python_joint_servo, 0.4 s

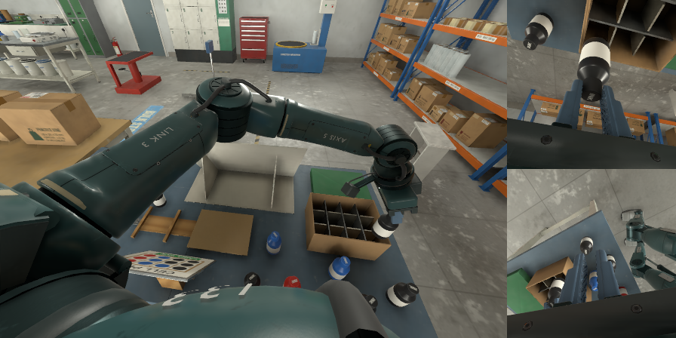R joints 115 82 -95 124 -76 104 -47, 331 -350 321, 0 0 -100, -100 0 0, 13. L joints 94 -3 -103 72 -80 52 -2, 475 -179 201, 9 -44 -89, 97 24 -1, 23. Torso joints 453. Base. Head 23 43. Camera 106 32 586, 67 28 -68, 39 -92 0
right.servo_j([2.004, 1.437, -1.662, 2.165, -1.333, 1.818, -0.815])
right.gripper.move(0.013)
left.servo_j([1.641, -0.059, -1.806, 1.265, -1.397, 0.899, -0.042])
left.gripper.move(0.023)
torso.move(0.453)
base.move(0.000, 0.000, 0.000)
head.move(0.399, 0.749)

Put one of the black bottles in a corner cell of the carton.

left.servo_j([1.611, -0.064, -1.824, 1.254, -1.415, 0.875, -0.046])
left.gripper.move(0.020)
